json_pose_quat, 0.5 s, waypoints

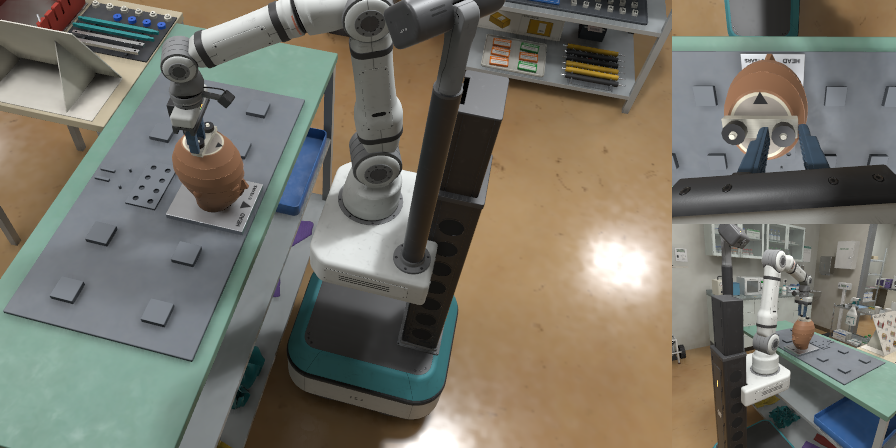R 437 141 259, -1 0 -100, -10 99 0, 33. Base. Camera -98 1051 1293, 14 -59 -79, -96 -26 3
{"arm": {"position": [0.437, 0.141, 0.259], "rotation": [0.004, 0.051, -0.999, 0.001], "gripper": 0.033}, "base": [0.000, 0.000, 0.000]}

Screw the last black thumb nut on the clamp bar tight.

{"arm": {"position": [0.436, 0.141, 0.259], "rotation": [0.004, 0.060, -0.998, 0.001], "gripper": 0.009}}
